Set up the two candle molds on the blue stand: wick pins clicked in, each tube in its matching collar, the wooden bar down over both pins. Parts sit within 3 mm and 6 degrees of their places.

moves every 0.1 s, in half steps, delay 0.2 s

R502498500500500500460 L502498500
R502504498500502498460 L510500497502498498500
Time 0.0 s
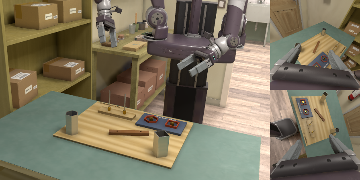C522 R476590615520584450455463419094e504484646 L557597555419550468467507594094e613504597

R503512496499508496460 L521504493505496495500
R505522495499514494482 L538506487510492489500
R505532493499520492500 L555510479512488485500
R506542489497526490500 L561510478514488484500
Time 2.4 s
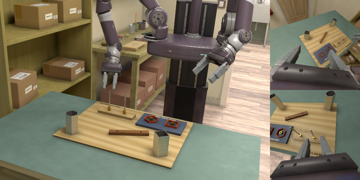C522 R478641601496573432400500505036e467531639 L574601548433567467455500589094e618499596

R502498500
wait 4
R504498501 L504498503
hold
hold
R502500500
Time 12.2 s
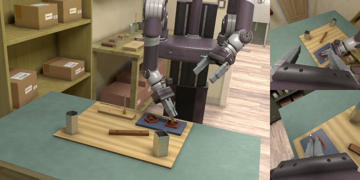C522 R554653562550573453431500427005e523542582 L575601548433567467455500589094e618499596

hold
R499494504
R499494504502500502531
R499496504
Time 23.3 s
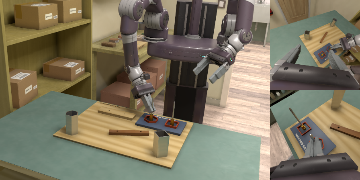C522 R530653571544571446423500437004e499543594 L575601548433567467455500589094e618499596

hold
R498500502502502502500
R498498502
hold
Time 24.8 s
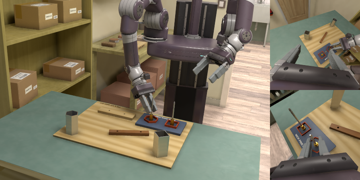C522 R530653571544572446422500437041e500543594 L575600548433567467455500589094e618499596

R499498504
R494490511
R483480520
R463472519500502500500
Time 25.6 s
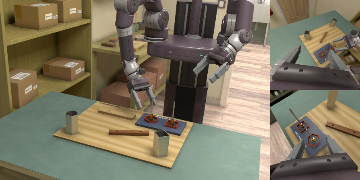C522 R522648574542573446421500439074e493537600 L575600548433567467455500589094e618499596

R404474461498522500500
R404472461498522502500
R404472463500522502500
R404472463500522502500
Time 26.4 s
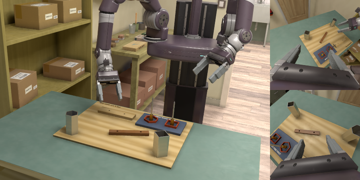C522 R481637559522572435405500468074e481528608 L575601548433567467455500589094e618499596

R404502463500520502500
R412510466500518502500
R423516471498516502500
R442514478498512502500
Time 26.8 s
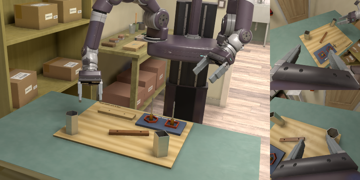C522 R460636550510572431401500485074e476531607 L575601548433567467455500589094e618499596

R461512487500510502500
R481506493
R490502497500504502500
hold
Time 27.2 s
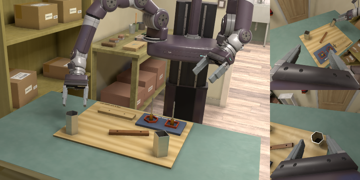C522 R446639545504572431400499494074e472538606 L574601548433567467455500589094e618499596

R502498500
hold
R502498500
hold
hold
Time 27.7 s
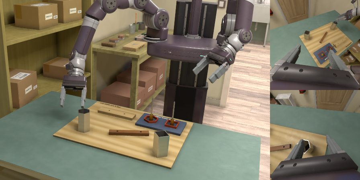C522 R444640544502572431400499496074e472538606 L574601548433567467455500589094e618499596

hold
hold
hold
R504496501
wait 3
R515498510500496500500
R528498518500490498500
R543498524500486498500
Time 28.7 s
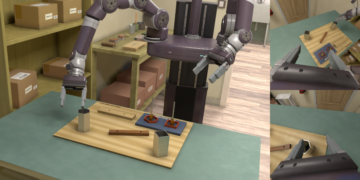C522 R445640544502572431400499496074e472538605 L574601548433567467455500589094e618499596

R551504525500482498500
R545524512498486500500
R531542494498492500500
R518542486
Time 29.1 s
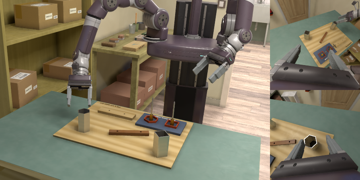C522 R453640548510572431401500486074e472537607 L574600548433567467455500589094e618499596

R508532487
R503520492
R504510497
R504504499
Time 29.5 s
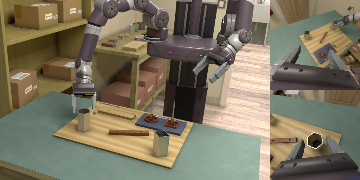C522 R457649546512571431402500482074e472545604 L574601548433567467455500589094e618499596

hold
hold
hold
R502496502500500500468
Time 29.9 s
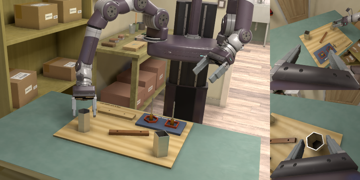C522 R457651545512571431402500482074e472547603 L574601548433567467455500589094e618499596

R502496502
hold
hold
R502492500
R502480500500500500493
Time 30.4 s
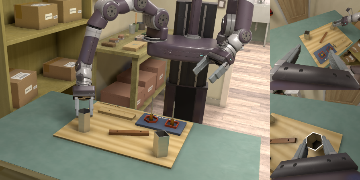C522 R457651545512571431402500482047e472547603 L574601548433567467455500589094e618499596

R510466503500498500504
R521452509500496500500
R544444516500490500500
R573444526500482500500
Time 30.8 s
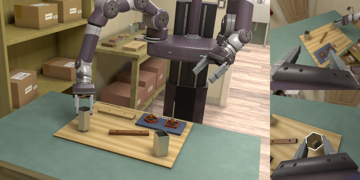C522 R457647545513572431402500482047e473543604 L574601548433567467455500589094e618499596

R591446530500476500500
R596448533500474500500
R600448534500474498500
R600448534500474498500
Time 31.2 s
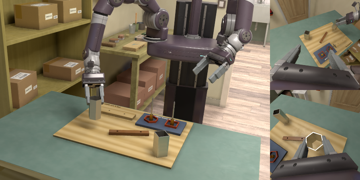C522 R470636550519572433404499472047e479530606 L574601548433567467455500589094e618499596

R598448533500474498500e540442505 Le500500502
R598448535502474498500
R594450535500474498500
R588454532500476498500
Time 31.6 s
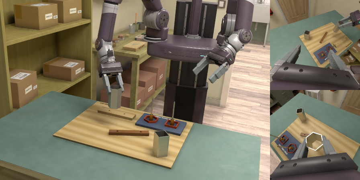C522 R491625557531572438411499455047e488517608 L574601548433567467455500589094e618499596

R573462526500482500500
R552472519500486500500
R535482513500490498500
R519488509500494498500
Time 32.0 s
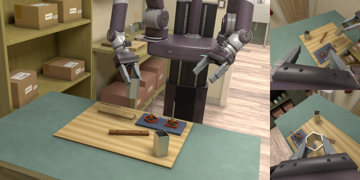C522 R509615563540572444419499441047e498507610 L575601548433567467455500589094e618499596

R509494505
R506496503
hold
hold
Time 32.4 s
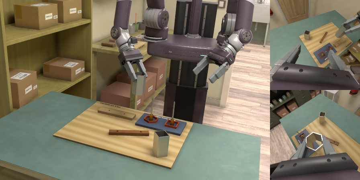C522 R514613565544572446422500437047e501504611 L575601548433567467455500589094e618499596

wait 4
R499500504
hold
hold
hold
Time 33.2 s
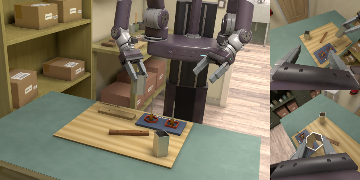C522 R514613565544572446422500437047e501504611 L575601548433567467455500589094e618499596

R513498506
R529500512
R550502521
R563508527
R563528527498500498500
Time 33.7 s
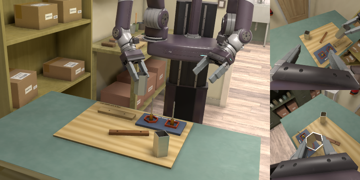C522 R516613566543572446422500437047e502504611 L574601548433567467455500589094e618499596

R551550523
R528568514
R507580507
R498582502
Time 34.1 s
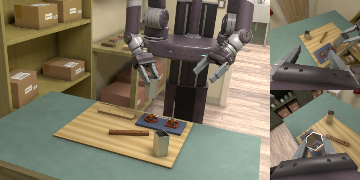C522 R529619571544571445422500437047e507509609 L575600548433567467455500589094e618499596

R498576502
R499560504
R499540504
R499522504
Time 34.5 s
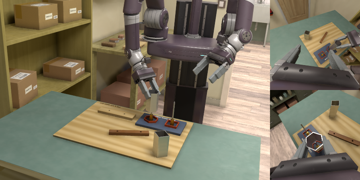C522 R530637571545571446422501437047e503526601 L574601548433567467455500589094e618499596

R500512502
R500504500
hold
hold
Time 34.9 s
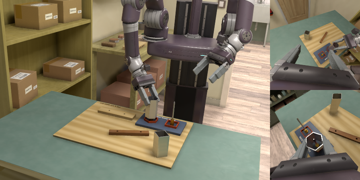C522 R530643571544571445422501437047e501533599 L575600548433567467455500589094e618499596

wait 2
R502500502
R504504503
R506504503
R504504503
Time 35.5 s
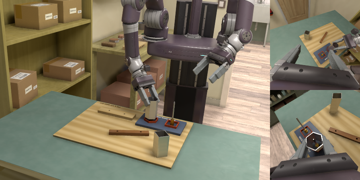C522 R530644571544571446422501437047e501533599 L575601548433567467455500589094e618499596

R500504500
R500504500
R500506502
R499508504
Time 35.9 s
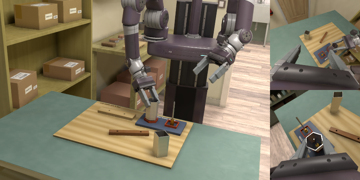C522 R530645571544571446422501437047e502535598 L575601548433567467455500589094e618499596

R501510504
R502510502
R502506502
hold
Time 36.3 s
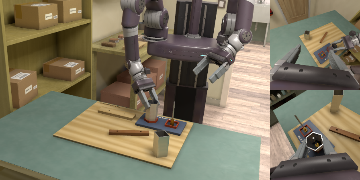C522 R530647571544571445422500437047e501537598 L575601548433567467455500589094e618499596

R502498502
hold
hold
hold
hold
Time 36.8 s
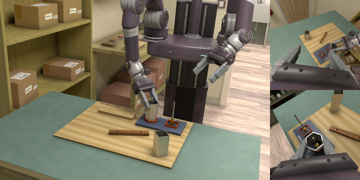C522 R530648571544571446422501437047e501538598 L575601548433567467455500589094e618499596

hold
R500496502500500500518 L495506493500500500476
L486516484500502500500
L475528472
R502498502 L467538459500504500500
R502496502 L460546450500506498500
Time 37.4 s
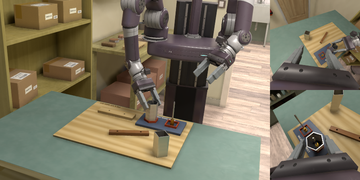C522 R530647571544571446422501437065e501537598 L573602546433567467456500590070e617501593

R500494500 L455552443
R500484502 L453554443498504500500
R497472508 L453554443498506500500
R490458515500504500500 L455552443500506498500
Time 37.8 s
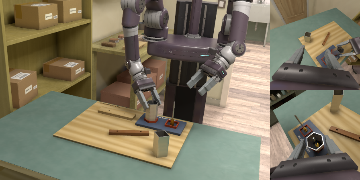C522 R530647571544571446422501437065e501537598 L564613535433568470459499591070e612510581

R481446522498510500500 L455552442500504498500
R468440530496520499500 L453554441498504500500
R456442539496530497500 L453554441498504500500
R452444544494536497500 L457548448498504498500
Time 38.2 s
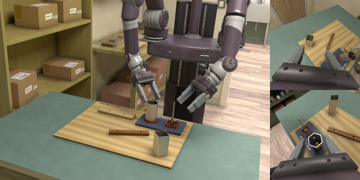C522 R528638574542571444420500440065e500528603 L554625523432569474463499593070e604524570

R454444544494536497500 L464542453
R463454537496530497500 L473532462498502500500
R472466529498520500500e503470549 L481520475
R481476520498514500500e507478537 L490512485
